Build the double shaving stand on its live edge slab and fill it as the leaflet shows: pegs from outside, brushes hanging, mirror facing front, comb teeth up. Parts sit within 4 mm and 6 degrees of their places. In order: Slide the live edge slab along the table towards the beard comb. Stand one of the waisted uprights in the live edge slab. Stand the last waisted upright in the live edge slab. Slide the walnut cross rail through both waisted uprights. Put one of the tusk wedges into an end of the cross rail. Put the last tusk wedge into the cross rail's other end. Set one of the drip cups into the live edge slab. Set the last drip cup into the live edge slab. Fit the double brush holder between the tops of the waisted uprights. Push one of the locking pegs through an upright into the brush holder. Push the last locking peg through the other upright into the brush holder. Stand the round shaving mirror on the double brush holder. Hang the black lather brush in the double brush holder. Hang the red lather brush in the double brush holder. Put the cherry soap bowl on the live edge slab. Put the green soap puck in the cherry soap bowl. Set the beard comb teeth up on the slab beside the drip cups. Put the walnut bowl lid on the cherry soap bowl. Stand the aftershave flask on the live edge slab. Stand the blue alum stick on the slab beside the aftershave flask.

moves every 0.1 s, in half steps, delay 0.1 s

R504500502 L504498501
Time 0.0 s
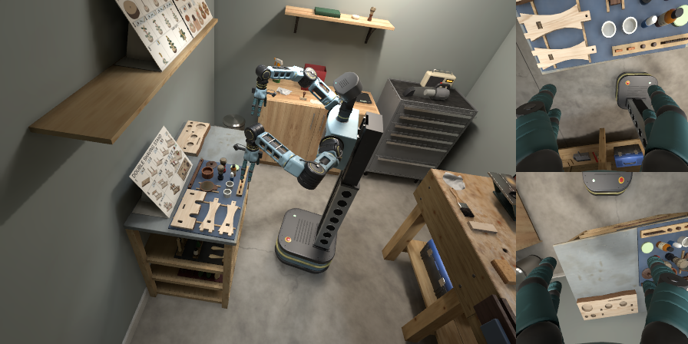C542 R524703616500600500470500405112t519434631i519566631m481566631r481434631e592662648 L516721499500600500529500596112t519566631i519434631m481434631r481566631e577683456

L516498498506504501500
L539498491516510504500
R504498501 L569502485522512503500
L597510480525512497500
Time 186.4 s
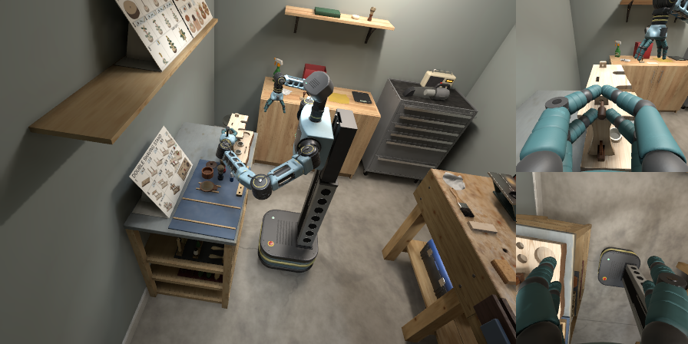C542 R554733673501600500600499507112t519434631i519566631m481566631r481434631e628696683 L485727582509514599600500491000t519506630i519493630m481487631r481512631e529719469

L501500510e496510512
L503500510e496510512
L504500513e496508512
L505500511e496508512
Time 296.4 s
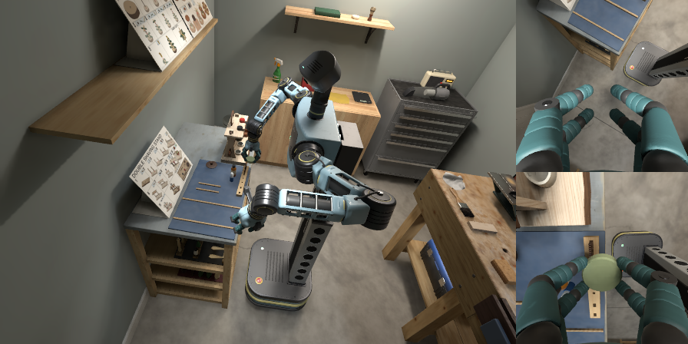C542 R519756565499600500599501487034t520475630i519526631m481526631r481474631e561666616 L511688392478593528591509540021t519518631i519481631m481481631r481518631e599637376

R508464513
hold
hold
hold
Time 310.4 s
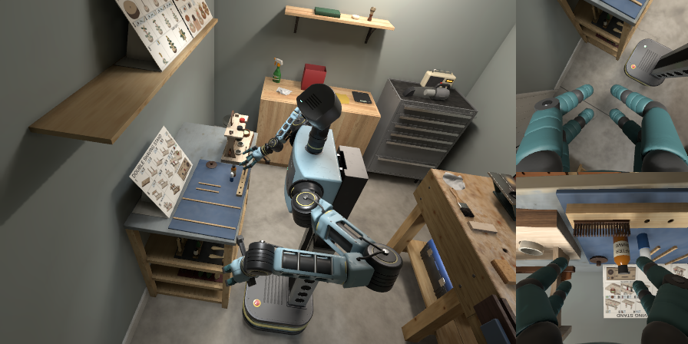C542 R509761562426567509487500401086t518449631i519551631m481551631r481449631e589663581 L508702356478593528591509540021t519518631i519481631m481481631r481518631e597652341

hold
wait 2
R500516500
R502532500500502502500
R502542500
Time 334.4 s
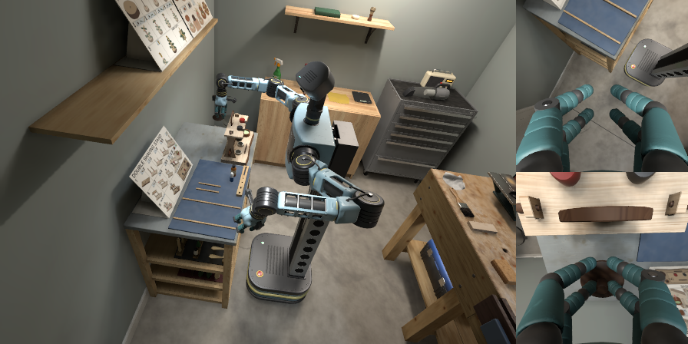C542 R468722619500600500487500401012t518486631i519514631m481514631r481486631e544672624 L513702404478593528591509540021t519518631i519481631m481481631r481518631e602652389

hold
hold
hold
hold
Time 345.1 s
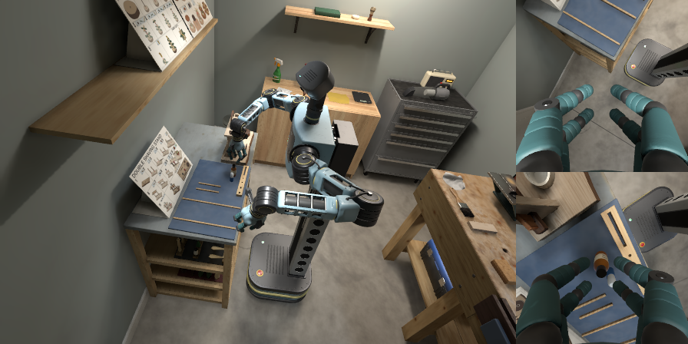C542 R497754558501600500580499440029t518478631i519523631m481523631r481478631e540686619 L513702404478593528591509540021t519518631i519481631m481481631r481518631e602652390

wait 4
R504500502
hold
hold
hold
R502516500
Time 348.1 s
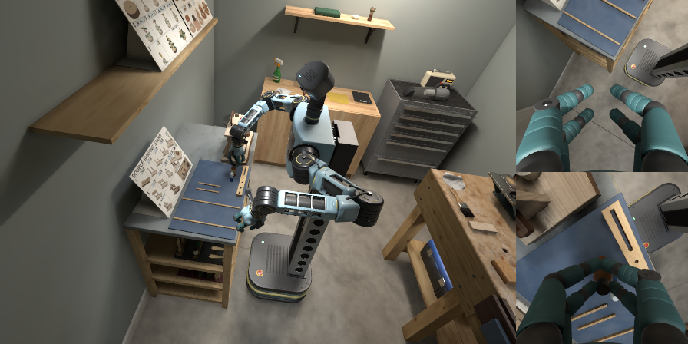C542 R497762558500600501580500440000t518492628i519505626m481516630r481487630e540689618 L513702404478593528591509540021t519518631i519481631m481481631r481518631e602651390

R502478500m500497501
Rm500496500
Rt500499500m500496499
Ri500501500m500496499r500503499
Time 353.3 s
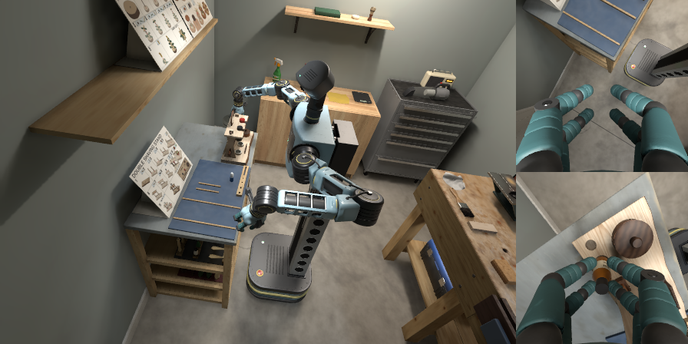C542 R491758659499600501580501440012t518486631i519514631m481515631r481485631e557676629 L513702405478593528591509540021t519518631i519481631m481481631r481518631e602651390

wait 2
Rm500487494r500513495
hold
R502496498
Rr500514495
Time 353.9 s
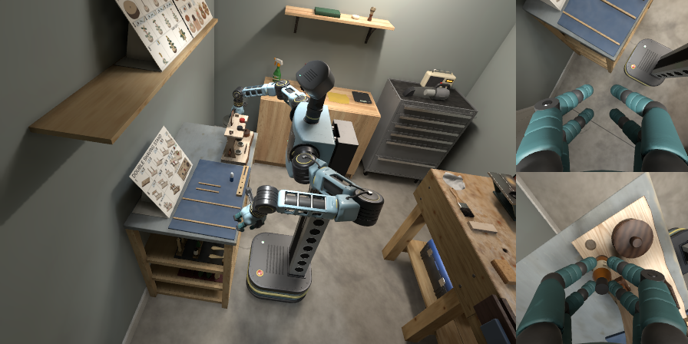C542 R491758659499600501580501440012t518486631i519514631m481515631r481485631e557676629 L513702405478593528591509540021t519518631i519481631m481481631r481518631e602651390

hold
Rm500486495
hold
hold
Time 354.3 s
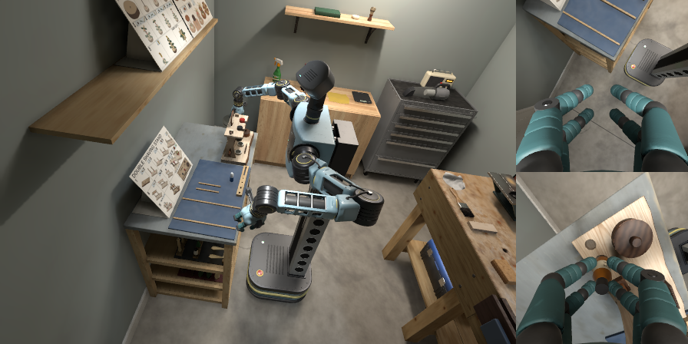C542 R491758659499600501580501440012t518486631i519514631m481515631r481485631e557676629 L513702405478593528591509540021t519518631i519481631m481481631r481518631e602651390

R500500498m500486494r500514494
R498506498
R497510496500498500500r500515494
R498510498
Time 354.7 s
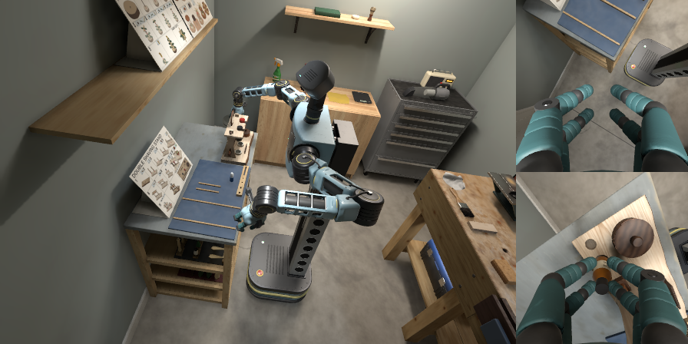C542 R491758659499600500580501440012t518486631i519514631m481515631r481485631e557676629 L513702405478593528591509540021t519518631i519481631m481481631r481518631e602651390

R500510498
R502510500502500500500m500485494
R502512498
R502512498
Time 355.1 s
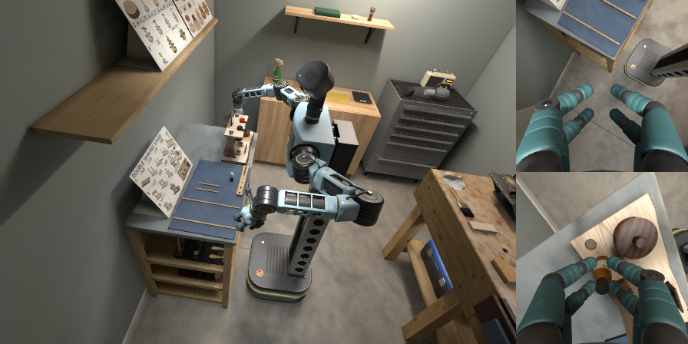C542 R491761659500600501580501441012t518486631i519514631m481515631r481485631e555677629 L513702405478593528591509540021t519518631i519481631m481481631r481518631e602651390

R502512498500500500500
R502512498
R502510500
R502506500
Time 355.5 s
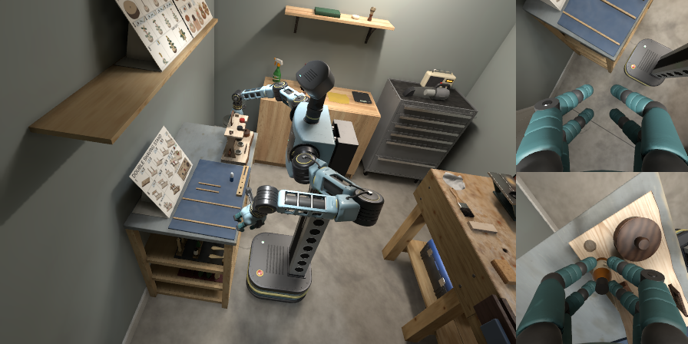C542 R491763659500600501580501441012t518486631i519514631m481515631r481485631e554678628 L513702405478593528591509540021t519518631i519481631m481481631r481518631e602651390

Rr500516493
hold
hold
Rt500492500i500508500m500492495r500508495
Rm500494495r500507495
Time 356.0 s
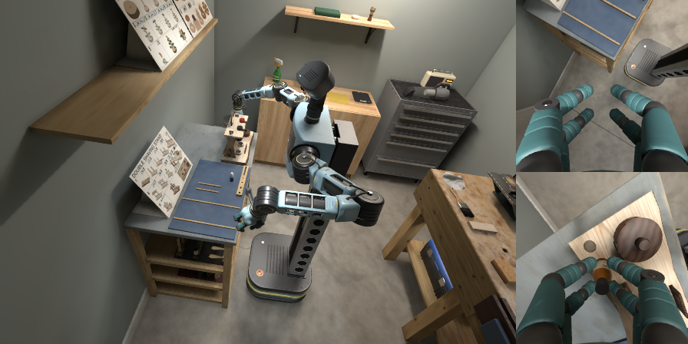C542 R491764659500600501580501441015t518484631i519515631m481515631r481485631e554678628 L513702405478593528591509540021t519518631i519481631m481481631r481518631e602651390

Rm500495496r500506496
Rm500496497r500505497
Ri500501500m500497498r500503498
Rm500497499r500502498
Rm500498499r500501499
Rm500499500r500500499
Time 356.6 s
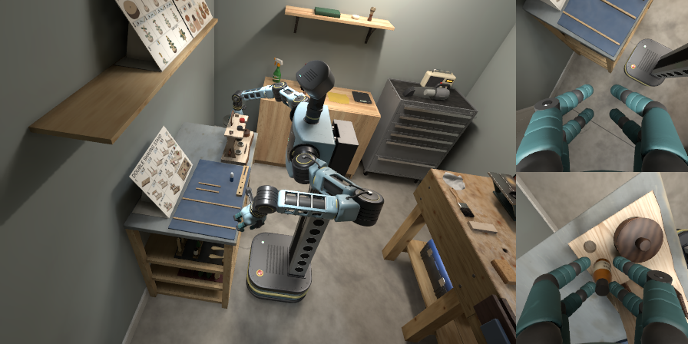C542 R491764659500600501580501441027t518478631i519522631m481516629r481484629e554679628 L513702405478593528591509540021t519518631i519481631m481481631r481518631e602651390

Rm500501500r500499500
Rm500502501
Rm500502501r500498501
Rm500503502r500497502
Rm500504502r500496502
Rm500503501
Rr500498501
hold
Rm500501500
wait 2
R502474498
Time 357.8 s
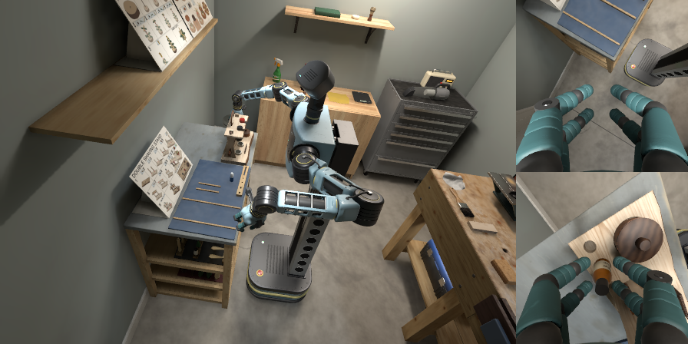C542 R491764659500600501580501441027t518478631i519522631m481521631r481479631e554679628 L513702405478593528591509540021t519518631i519481631m481481631r481518631e602651390

R502448500
R505428511
R508420519500498500500t500499500i500501500m500501500r500499500
R516404518504484499500
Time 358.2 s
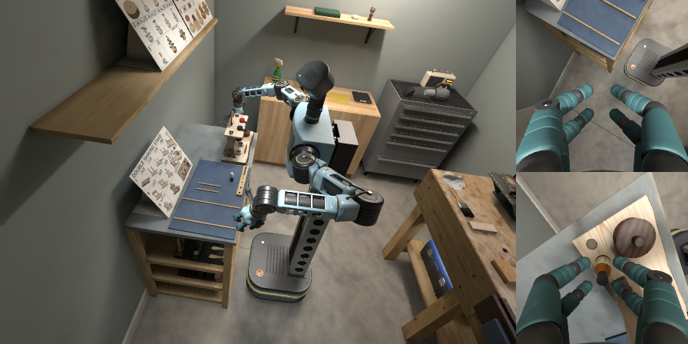C542 R491755660500600501580501441027t518478631i519522631m481522631r481479631e558675630 L513702405478593528591509540021t519518631i519481631m481481631r481518631e602651390

R526388505510470499500
R535376478514458498500
R540374453517450496500
R541380429519446496500
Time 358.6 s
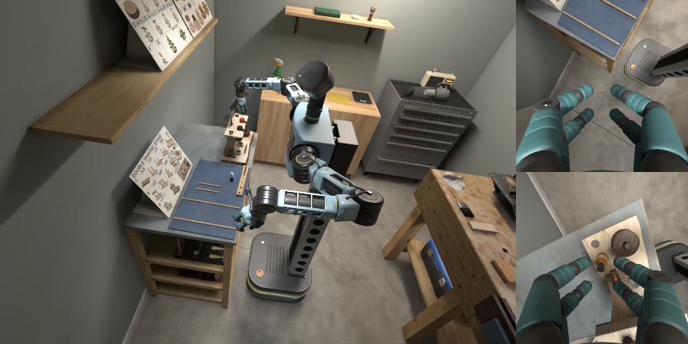C542 R494738661499600506588504453029t518477631i519522631m481523631r481478631e566670632 L513702405478594528591509540021t519518631i519481631m481481631r481518631e602651390

R540390410519446496500
R534408391519446496500e552490503
R532426377517446494500e536496501
R525448366517446494500e518500500
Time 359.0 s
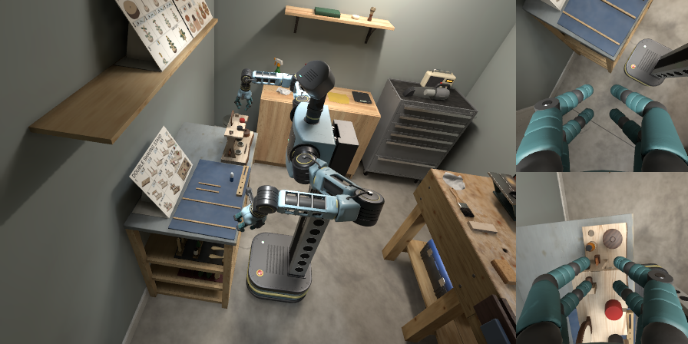C542 R501718646496598518599506485029t518477631i519523631m481523631r481478631e579665632 L513702405478593528591509540021t519518631i519481631m481481631r481518631e602651390

R522466358517446494500
R517488353517446496500
R511502350515448496500
R507518352511460495500
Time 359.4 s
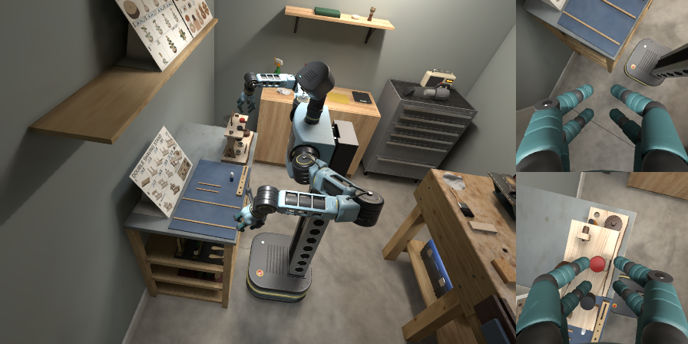C542 R504711622491595528598504519029t518477631i519523631m481523631r481478631e580665632 L513702405478593528591509540021t519518631i519481631m481481631r481518631e602652390

R503530353506472497500
R498542357e387516487
R494552360e372518474
R489560366
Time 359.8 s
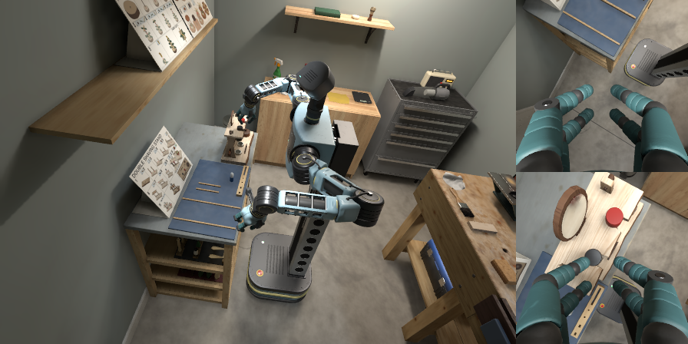C542 R504716593486594532593500538029t518477631i519523631m481523631r481478631e560668631 L513702405478593528591509540021t519518631i519481631m481481631r481518631e602652390

R487568369
R484578375
R481586381
R478594388
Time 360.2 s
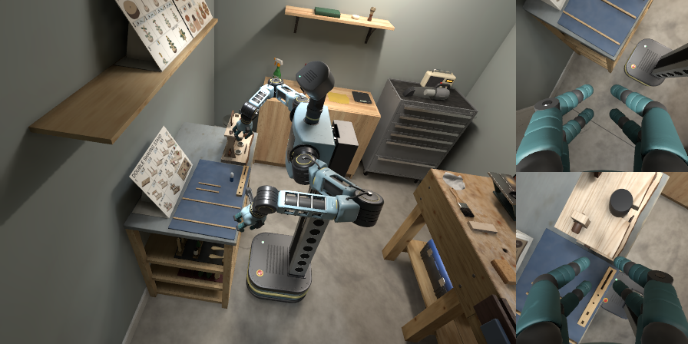C542 R500729570487594532592500538029t518477631i519523631m481523631r481478631e537675620 L513702404478593528591509540021t519518631i519481631m481481631r481518631e602652390

R475600396
R471604410
R470604423
R473590444
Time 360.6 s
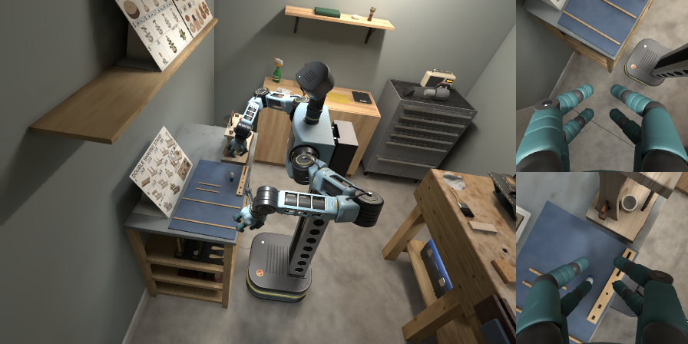C542 R495744554488594533593499538029t518477631i519523631m481523631r481478631e526683608 L513702404478593528591509540021t519518631i519481631m481481631r481518631e602652390

R479570461
R488542480
R497520492
hold
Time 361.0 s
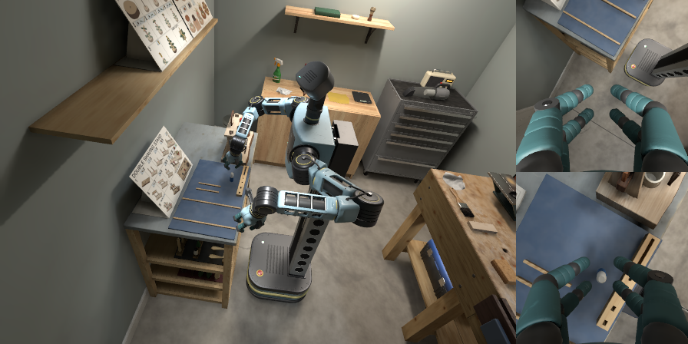C542 R491757546487594532592499538029t518477631i519523631m481523631r481478631e521690599 L513702404478593528591509540021t519518631i519481631m481481631r481518631e602652390

hold
hold
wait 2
R501500504
hold
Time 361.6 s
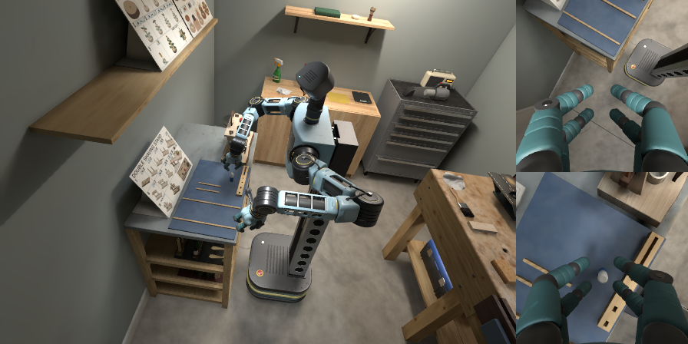C542 R491758546487594532592500538029t518477631i519523631m481523631r481478631e521690599 L513702404478593528591509540021t519518631i519481631m481481631r481518631e602652390

hold
R502500502
hold
hold
R502516502
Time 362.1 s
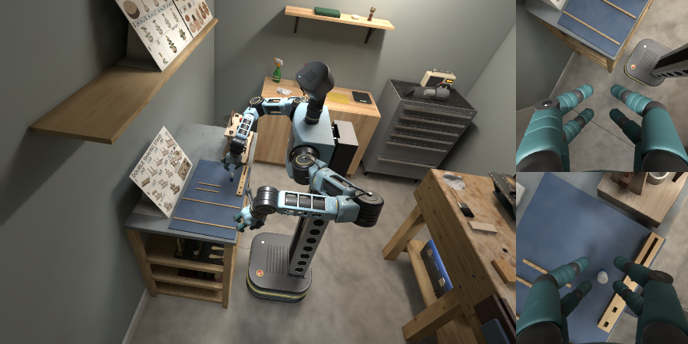C542 R491758546487594532592500538029t518477631i519523631m481523631r481478631e521690600 L513702404478593528591509540021t519518631i519481631m481481631r481518631e602652390

R504532502
R504544502
R504544502500498500500
R502540500
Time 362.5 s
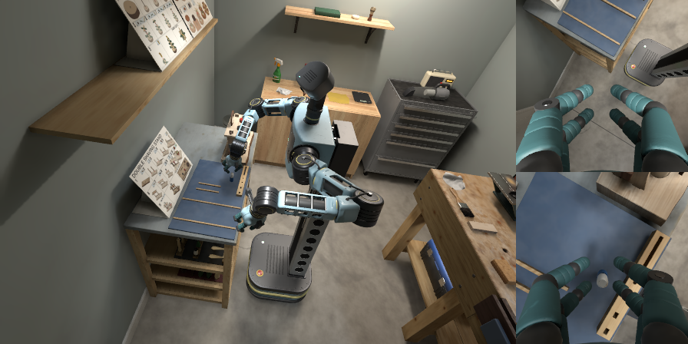C542 R491764546487594532592500538029t518477631i519523631m481523631r481478631e522692599 L513702404478593528591509540021t519518631i519481631m481481631r481518631e602652390

R502532502
R502520502
hold
R502502502
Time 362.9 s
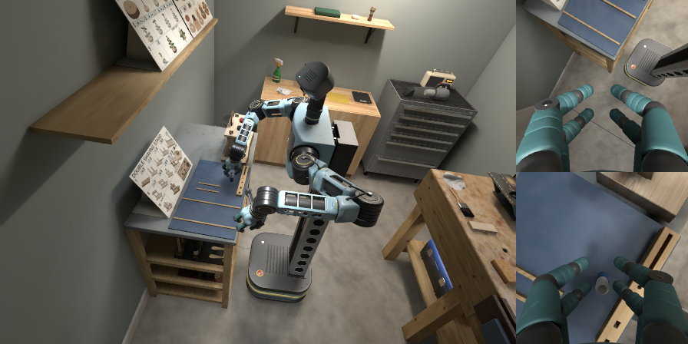C542 R491769546487594532592500539029t518477631i519523631m481523631r481478631e522695597 L513702404478593528591509540021t519518631i519481631m481481631r481518631e602652390

Rt500506500i500494500m500495500r500505500
hold
Rt500506500m500495500r500505500
Rt500505500i500495500m500495500r500505500
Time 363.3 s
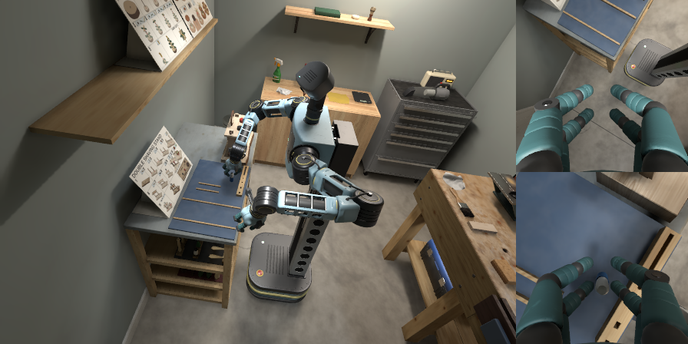C542 R491770546487594532592500539020t518482631i519518631m481519631r481481631e522695598 L513702404478593528591509540021t519518631i519481631m481481631r481518631e602652390

Rt500504499i500495499m500495499r500505499
Rt500509496i500487495m500487495r500513495
R502496500t501500500i500499500m500498500r500502500
R502486500t500498501m500498500
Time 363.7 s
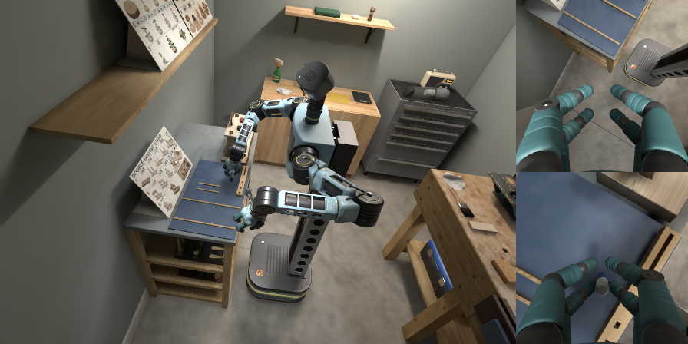C542 R491770546487594532592500539004t518490629i519510629m481515631r481485631e522695598 L513702404478593528591509540021t519518631i519481631m481481631r481518631e602652390

R502472500r500502500
R502466502m500497500
R504468502
R502480502m500496499r500504499
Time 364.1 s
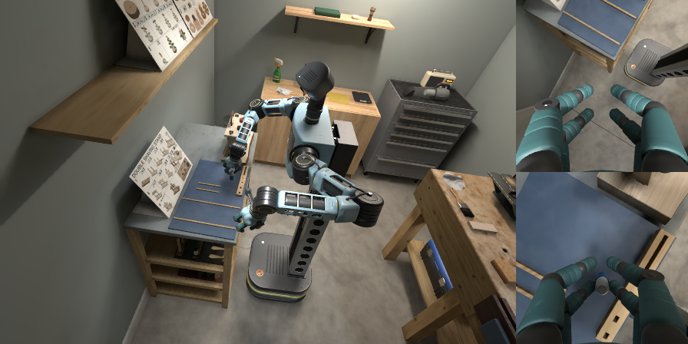C542 R491765546487594531592500539011t518486631i519513631m481516632r481484632e522693599 L513702404478593528591509540021t519518631i519481631m481481631r481518631e602652390

R502490502
Rm500495499
Rr500505499
Rm500495498
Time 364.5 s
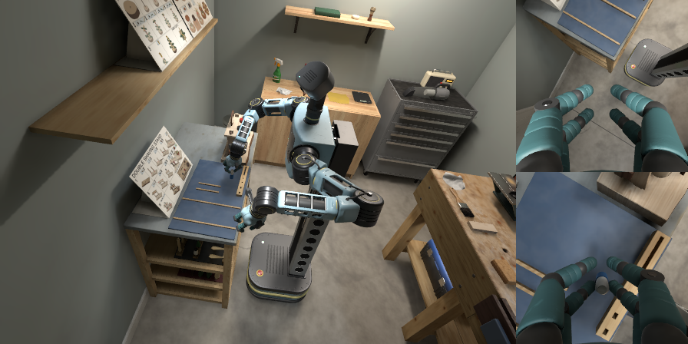C542 R491763546487594532592500539011t518486631i519514631m481515632r481484632e522692599 L513702404478593528591509540021t519518631i519481631m481481631r481518631e602652390

R500496500498500500500m500495498
R484476498490492499500r500506498
R464452497480484497500m500494498
R439432506472478498500
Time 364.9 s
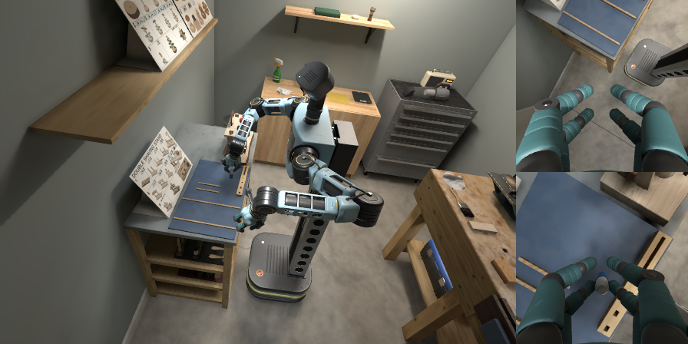C542 R488760545486596526590501543011t518486631i519514631m481515632r481484632e522690601 L513702404478593528591509540021t519518631i519481631m481481631r481518631e602652390

R415422521467476502500
R399426548473480509500r500507497
R394438573480486516500e526460546
R399454594488494519500m500493497e529468542
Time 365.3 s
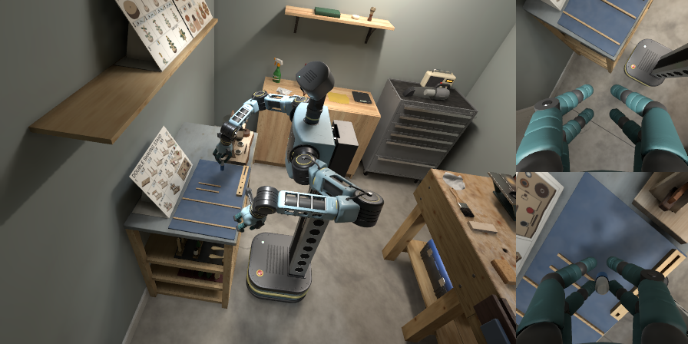C542 R474749550482598509585511552011t518486631i519514631m481515632r481485632e525685607 L513702404478593528591509540021t519518631i519481631m481481631r481518631e602652390

R406464607493500519500r500507497e528474536
R416472618500504518500e526478532
R425476626504508519500r500508497
R437482633506510517500m500492497
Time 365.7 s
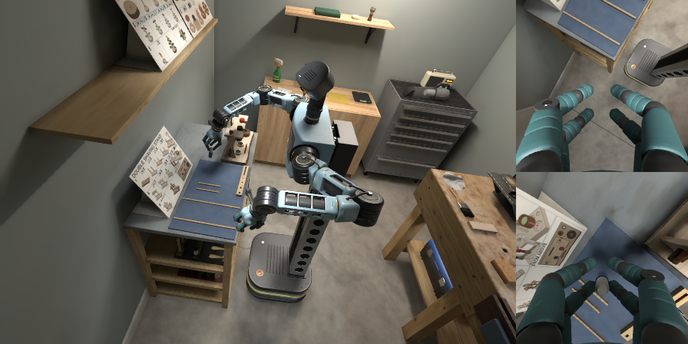C542 R457742569472596506583521552011t518486631i519514631m481515631r481485631e530679614 L513702404478593528591509540021t519518631i519481631m481481631r481518631e602652390

R446486638508510517500
R458490642510510515500
R467492645512510514500
R479492647515512512500r500509497
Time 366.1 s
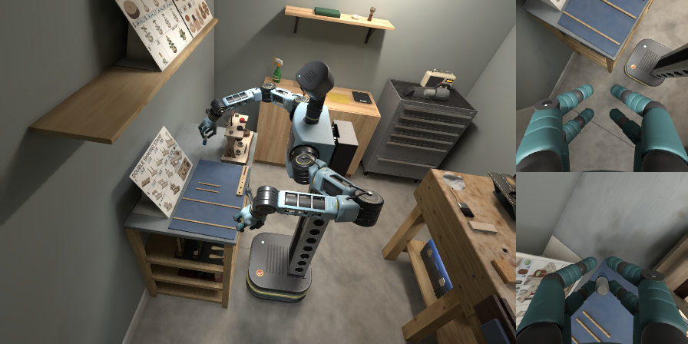C542 R447739594463592511583527548011t518486631i519514631m481515631r481485631e535677618 L513702405478593528591509540021t519518631i519481631m481481631r481518631e602652390

R489496648515512510500m500491497
R501498649515512508500
R513502649515512506500
R526506646516512502500
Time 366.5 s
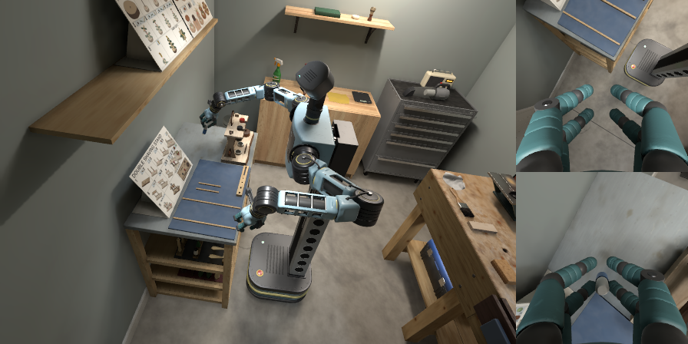C542 R445739624459588523585528545011t518486631i519514631m481515631r481485631e542676623 L513702405478593528591509540021t519518631i519481631m481481631r481518631e602652390

R536510644516512500500r500510497
R547514639514512498500m500490497
R557520634513512496500
R571528624511510491500r500510497
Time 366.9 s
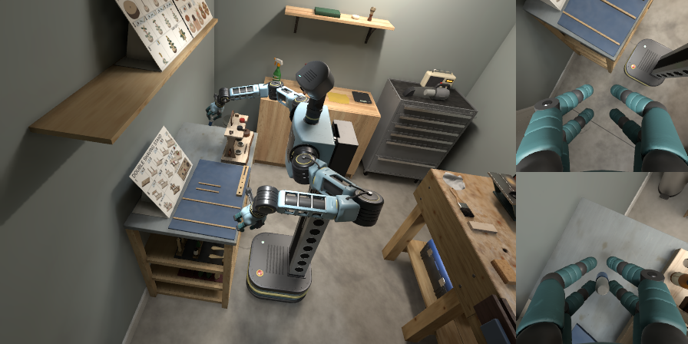C542 R453741649462587533588523541011t518486631i519514631m481515631r481485631e548676626 L513702405478593528591509540021t519518631i519481631m481481631r481518631e602652390

R584536616510508487500
R596546597506506483500
R605558576503504478500m500489496
R609568548497500473500
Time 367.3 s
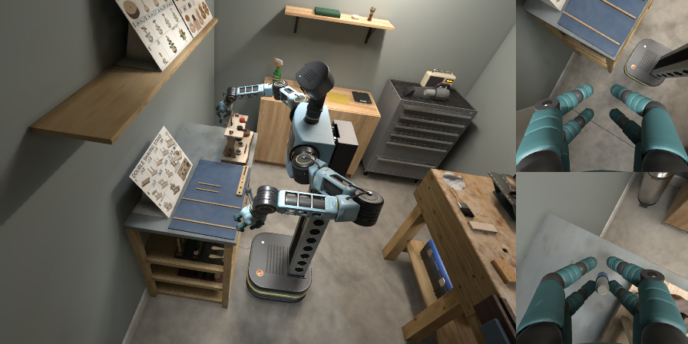C542 R467748666471588537591514538011t518486631i519514631m481515632r481485632e553676628 L513702405478593528591509540021t519518631i519481631m481481631r481518631e602652390

R606572526492498471500r500511496
R589562511491496475500
R568548503492498481500
R542526501495498489500m500488496
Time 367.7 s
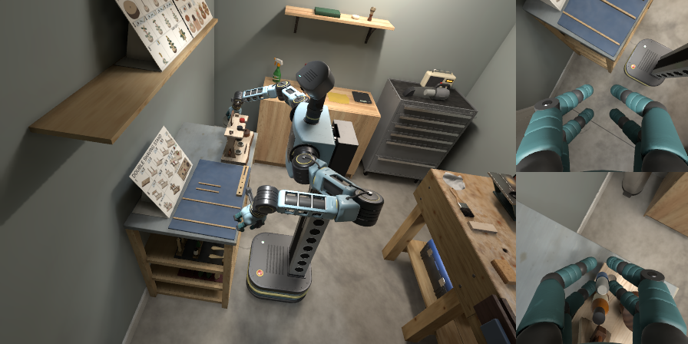C542 R484760671485593533592501539011t518486631i519514631m481515631r481485632e558677630 L513702405478593528591509540021t519518631i519481631m481481631r481518631e602652390

hold
R506502499498500498500m500488495
hold
R500498498r500512495
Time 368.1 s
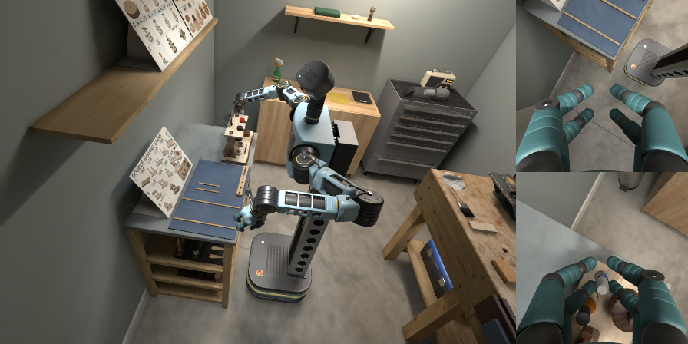C542 R488763671488594532592499540011t518486631i519514631m481515631r481485632e560678630 L513702405478593528591509540021t519518631i519481631m481481631r481518631e602652390

Rm500488495
hold
R500502498500500502500
R499508496
R499510496499500504500m500487495
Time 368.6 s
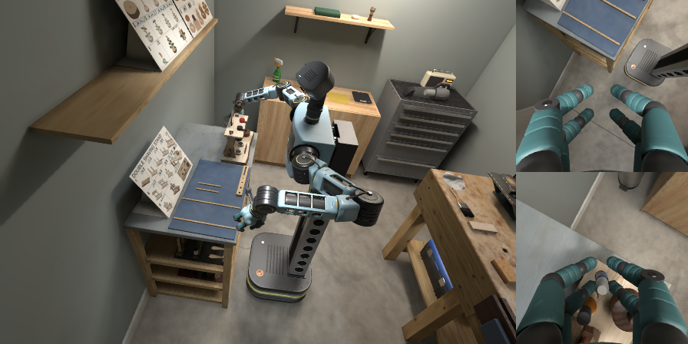C542 R488763671488594532592499539011t518486631i519514631m481515631r481485631e559678630 L513702405478593528591509540021t519518631i519481631m481481631r481518631e602652390

R500512498r500513495
R500512498e492498499
R502512498
R502510500
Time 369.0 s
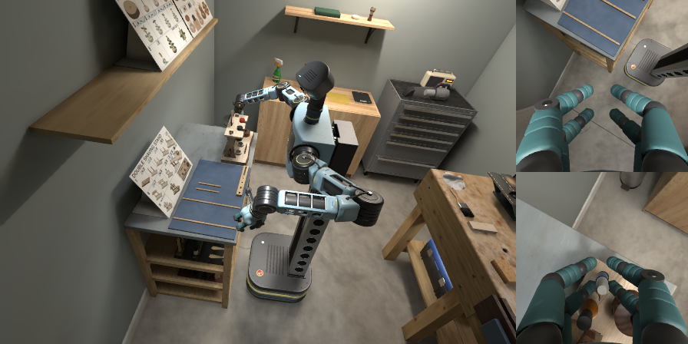C542 R487765670486594531592500540011t518486631i519514631m481515631r481485631e559678629 L513702405478593528591509540021t519518631i519481631m481481631r481518631e602652390

R502512500
R502512500
R502512498
R502510498r500514494
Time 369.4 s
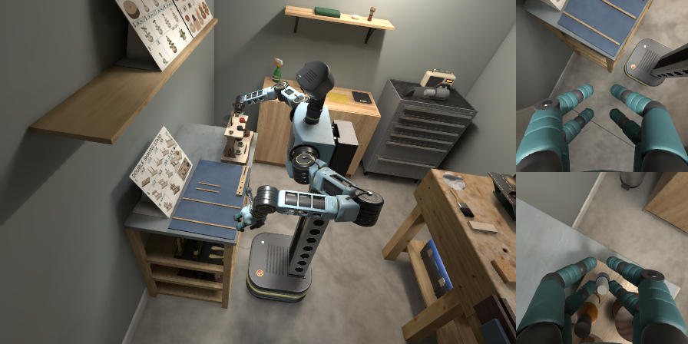C542 R487768670486594531592500539011t518486631i519514631m481515631r481485631e557679629 L513702405478593528591509540021t519518631i519481631m481481631r481518631e602652390

Rm500486494
hold
hold
Rt500492500i500508500m500494495r500506495
